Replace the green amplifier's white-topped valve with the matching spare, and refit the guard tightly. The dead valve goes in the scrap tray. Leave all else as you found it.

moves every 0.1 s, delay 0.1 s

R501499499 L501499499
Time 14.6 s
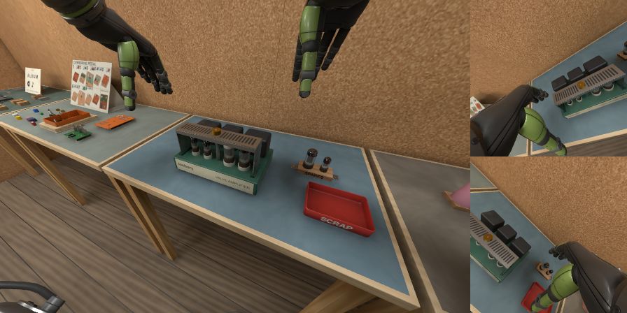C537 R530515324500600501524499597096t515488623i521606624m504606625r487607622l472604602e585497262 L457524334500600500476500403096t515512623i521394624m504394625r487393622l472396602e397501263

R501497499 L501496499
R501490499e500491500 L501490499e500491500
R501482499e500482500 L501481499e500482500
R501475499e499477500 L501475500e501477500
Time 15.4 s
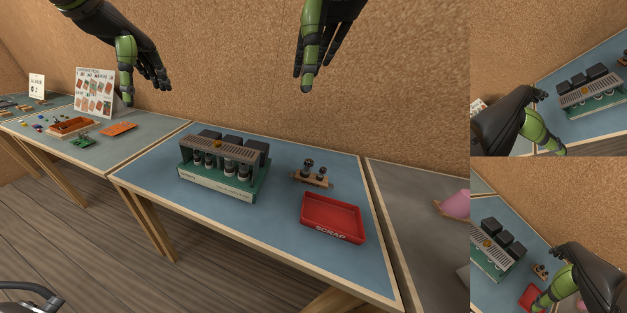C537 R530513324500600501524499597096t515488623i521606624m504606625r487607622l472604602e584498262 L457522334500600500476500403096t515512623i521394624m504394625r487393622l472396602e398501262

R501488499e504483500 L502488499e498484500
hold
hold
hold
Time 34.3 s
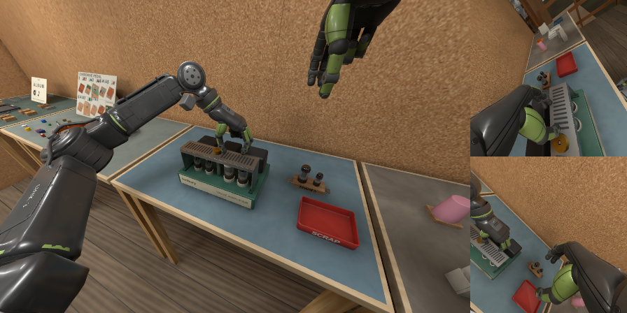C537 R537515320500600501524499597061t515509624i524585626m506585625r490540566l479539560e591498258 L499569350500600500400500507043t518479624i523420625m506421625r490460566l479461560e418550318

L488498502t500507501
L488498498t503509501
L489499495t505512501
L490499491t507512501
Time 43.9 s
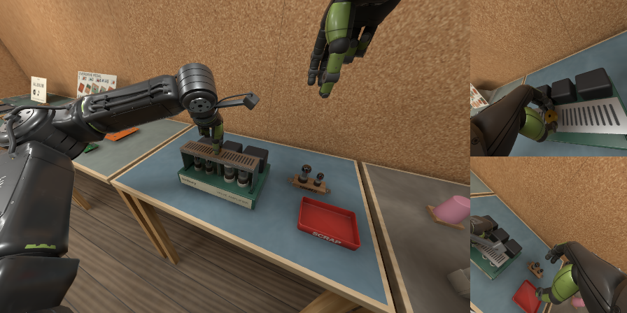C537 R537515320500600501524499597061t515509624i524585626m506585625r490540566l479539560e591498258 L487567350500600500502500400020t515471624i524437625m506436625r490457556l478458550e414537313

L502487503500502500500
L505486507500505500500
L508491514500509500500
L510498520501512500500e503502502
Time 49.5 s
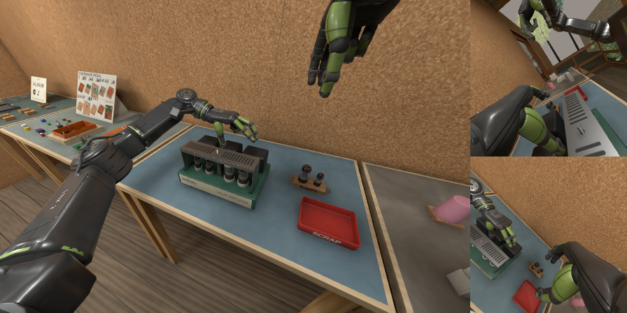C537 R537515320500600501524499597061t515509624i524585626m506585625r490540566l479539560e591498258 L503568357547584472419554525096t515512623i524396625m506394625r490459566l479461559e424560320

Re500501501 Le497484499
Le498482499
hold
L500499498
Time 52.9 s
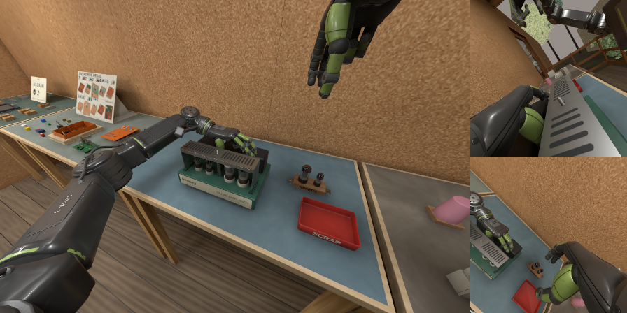C537 R537515320500600501524499597061t515509624i524585626m506585625r490540566l479539560e591498258 L504583357547584472419554525096t515512623i524396625m506394625r490459566l479461559e423565319

L501499499e501500500
hold
R501500499 L500499499
hold
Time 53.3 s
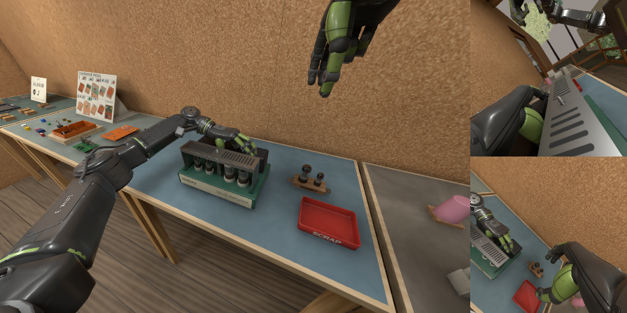C537 R537515320500600501524499597061t515509624i524585626m506585625r490540566l479539560e591498258 L504583357547584472419554525096t515512623i524396625m506394625r490459566l479461559e423566319

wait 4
L500500498
L502501498
L504501497
L507501496
L509501494
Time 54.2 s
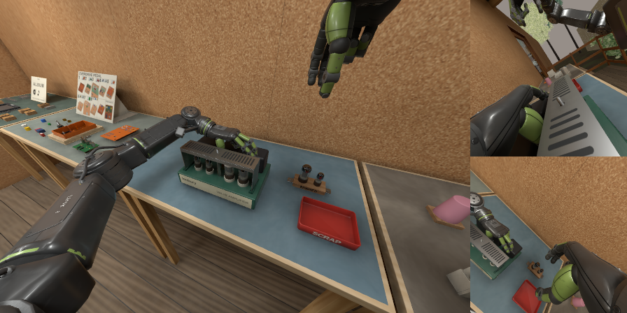C537 R537515320500600501524499597061t515509624i524585626m506585625r490540566l479539560e591498258 L504583357547584472419553525096t514514622i524396625m506394625r490459566l479461559e423566319

R501499499 L512501493499500500500
L515501492t501498501
L516501492
L516501492t501497501
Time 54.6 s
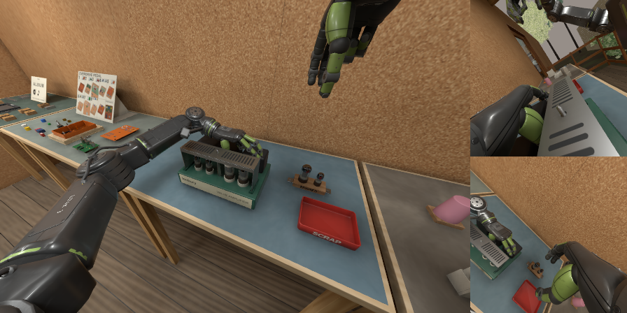C537 R537515320500600501524499597061t515509624i524585626m506585625r490540566l479539560e591498258 L508583355546584472419553525096t515514622i524396625m506394625r490459566l479461559e424566319

L515500492t501496501
L513500492
L509500495t501497501
hold
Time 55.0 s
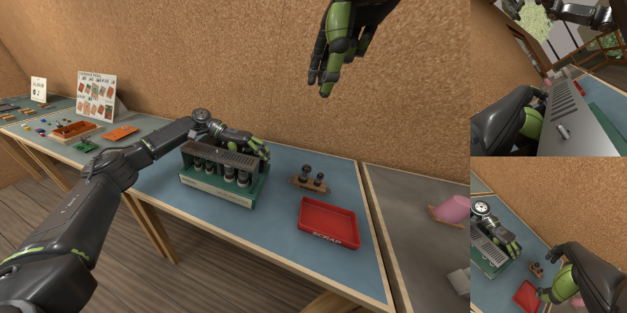C537 R537515320500600501524499597061t515509624i524585626m506585625r490540566l479539560e591498258 L514583352546584472419553525096t516512623i524396625m506394625r490459566l479461559e426567320

Lt500498501
hold
L501500498
L505500497
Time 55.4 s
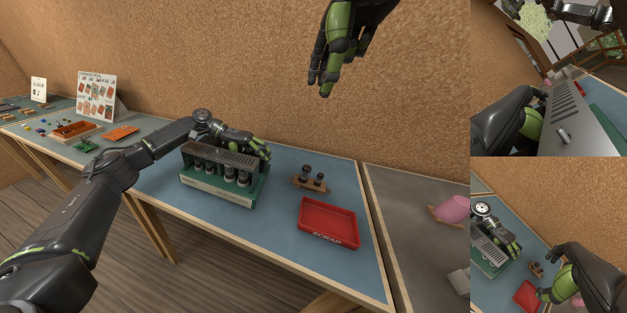C537 R537515320500600501524499597061t515509624i524585626m506585625r490540566l479539560e591498258 L515583352546584472419553525096t516512623i524396625m506394625r490459566l479461559e426567320

L509500496
L513500494
L516500493t500499500
L518500492
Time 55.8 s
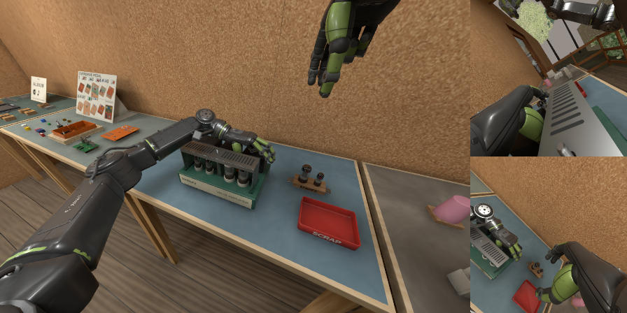C537 R537515320500600501524499597061t515509624i524585626m506585625r490540566l479539560e591498258 L519583350546584472419553525096t516511623i524396625m506394625r490459566l479461559e427567320

L519500491
L519500491
L518500491t500499500
L517500491
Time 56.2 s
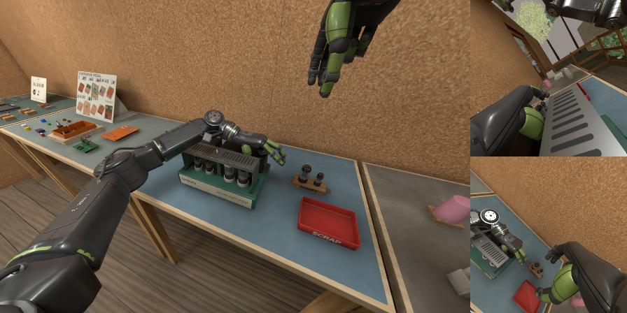C537 R537515320500600501524499597061t515509624i524585626m506585625r490540566l479539560e591498258 L526583347546584472419553525096t515512623i524396625m506394625r490459566l479461559e431568321

L515500492t500500499
L514500492t499502498
L513500493t499503498
L510500495t499503499
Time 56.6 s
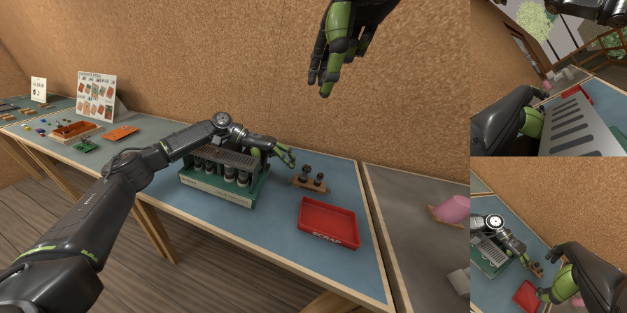C537 R537515320500600501524499597061t515509624i524585626m506585625r490540566l479539560e591498258 L533584344546584471419553525096t515514621i524396625m506394625r490459566l479461559e434568322

L507500496
L505500497
hold
Lt501498501
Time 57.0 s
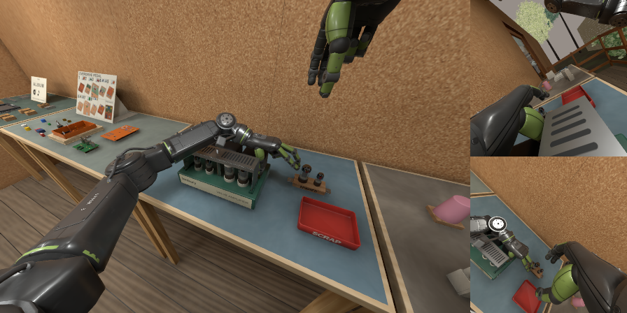C537 R537515320500600501524499597061t515509624i524585626m506585625r490540566l479539560e591498258 L536583343546584472419553525096t514518619i524396625m506394625r490459566l479461559e436569322

hold
Lt501492503i500503501m500504500
L500499499t501482504i500512500m500512500
L500496499t500482504i500511500m500512500
L500492499t500486503i500509499m500512500
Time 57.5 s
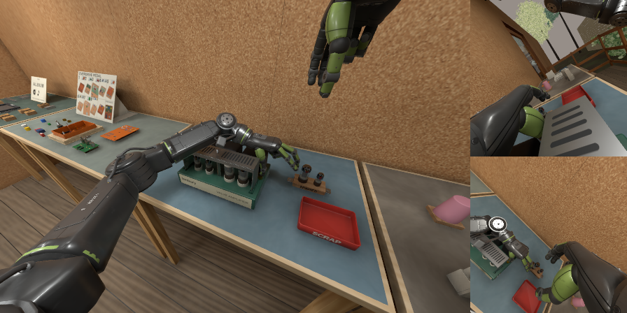C537 R537515320500600501524499597061t515509624i524585626m506585625r490540566l479539560e591498258 L536584343546584472419553525096t515511622i524401626m506398625r490459566l479461559e437569322

L499489499t500491501m500505500
L499484499t500498499i500503500m500505500
L499479499t500499498
L500470499t500503500i500504500m500504500e503484502
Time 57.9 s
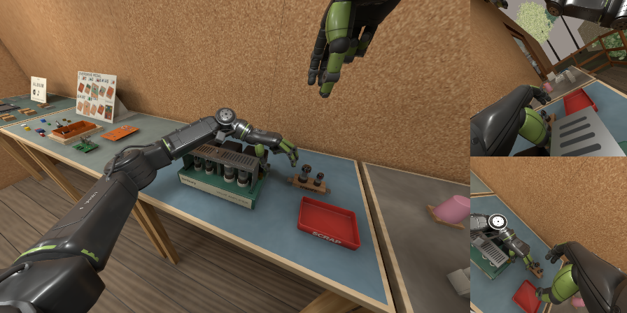C537 R537515320500600501524499597061t515509624i524585626m506585625r490540566l479539560e591498258 L535578343547584472419553524070t515495625i524410625m506410625r490459566l479461559e436567322

L500462499t500499500i500501500m500501500e502479501
L496459499500496501500t500496500i500502500m500502500e496475501
L491462499500492503500t500488500i500505501m500504500r500500498l500499498
L485475500499488505500t500500499i500499500m500499500r500500501l500500501
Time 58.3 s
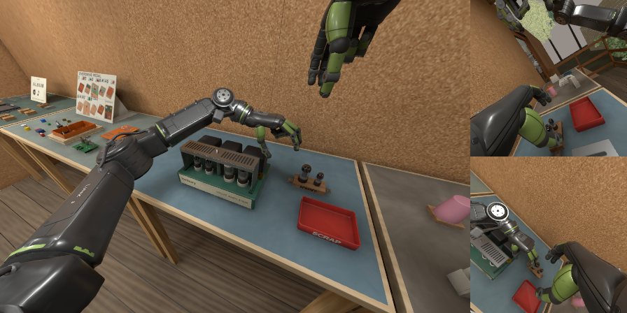C537 R537515320500600501524499597061t515509624i524585626m506585625r490540566l479539560e590498258 L534563343547584473417552521066t515494625i524413625m506413625r490459566l479461559e436558323

L481490500499485506500t500503500l500500501
L480498501499483507500
L480500501498483507500
L481500501498483507500t500501500
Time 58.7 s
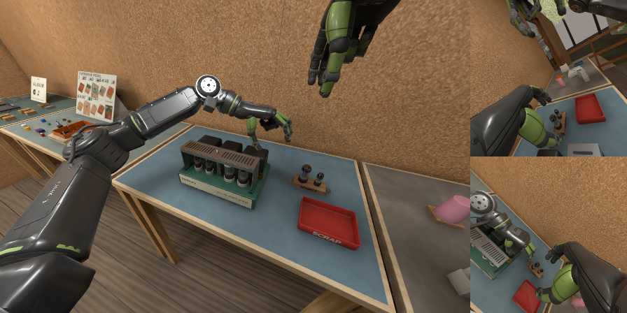C537 R537515320500600501524499597061t515509624i524585626m506585625r490540566l479539560e591498258 L526559344543588482410544501068t515494625i524412625m506412625r490459566l478461560e425551320

L481499501499483507500e476482488
L481499501499483507500e478480487
L482499501499484507500e481481487
L482500500498484507500
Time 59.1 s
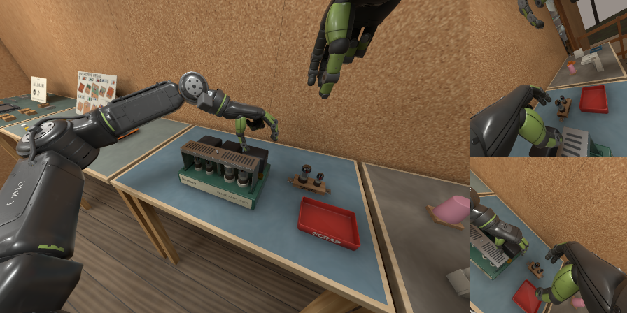C537 R537515320500600501524499597061t515509624i524585626m506585625r490540566l479539560e591498258 L518560346538592490409534476068t515495625i524412625m506412625r490459566l478461560e414545314

L482499501498483507500
L481499501499483508500
L481499501499483508500
L482499501499483507500
